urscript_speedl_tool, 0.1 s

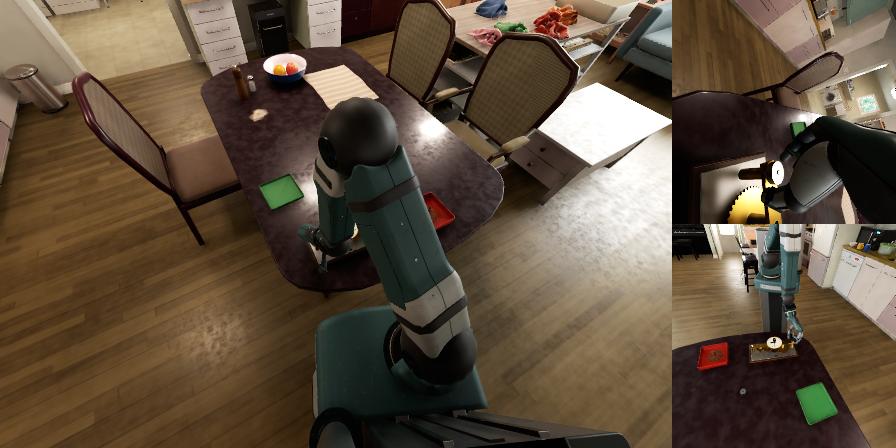R -69 767 431, 18 92 35, -86 -3 50, 26, tips 14 19 125, 15 75 125, 6 43 74. Base. Camera 863, 0 84 54, 100 0 0

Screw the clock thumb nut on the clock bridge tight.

speedl(in_tool([0.000, 0.000, 0.000, 0.00, 0.00, 0.00]), a=5)
rq_move(233)
set_thumb([0.004, 0.064, 0.000])
set_index([0.005, -0.058, 0.000])
set_middle([0.000, 0.000, 0.000])
set_base([0.000, 0.000, 0.00])
